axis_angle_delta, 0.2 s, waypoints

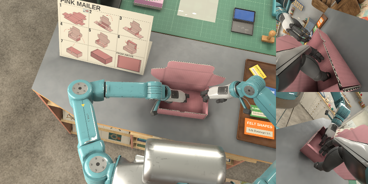R 494 -126 83, 8 1 -100, -6 100 1, 36, tips 15 21 124, 22 72 126, 4 73 125. L 482 29 19, 21 4 -98, -27 96 -2, 51, tips 15 -15 124, 21 -80 126, 4 -81 125. Base. Camera -19 97 1283, 37 8 -93, 22 -97 1

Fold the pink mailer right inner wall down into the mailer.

right position: 0.1 -0.5 2.0; rotation: -0.30 -0.43 0.85 0.6; gripper: 8.9; thumb: 0.0 -2.6 0.0; index: -0.1 2.8 -0.1; middle: 0.0 2.6 0.0
left position: 0.0 0.0 4.0; rotation: -0.67 0.70 0.25 0.8; gripper: 6.0; thumb: 0.3 0.6 0.0; index: 0.0 -0.3 0.0; middle: 0.0 0.1 0.0
base: 0.0 0.0 0.0
